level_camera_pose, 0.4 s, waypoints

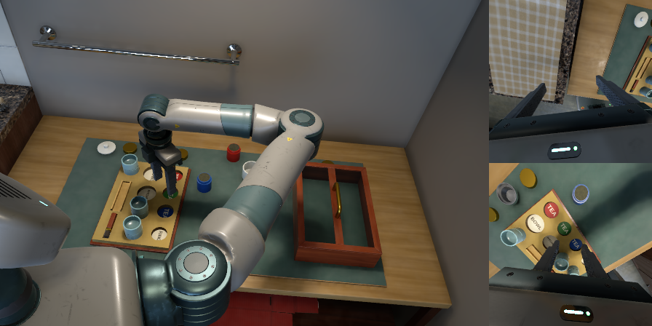R -156 895 744, 2 100 1, 67 0 -75, 57. L -678 735 720, 0 100 0, 96 0 27, 128. Base. Camera 1015, 6 73 68, 100 -8 0
R461724436502600501567500425057 L331684430500600500596500527128 B500500500

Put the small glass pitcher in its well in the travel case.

R497720455505600505575500434057
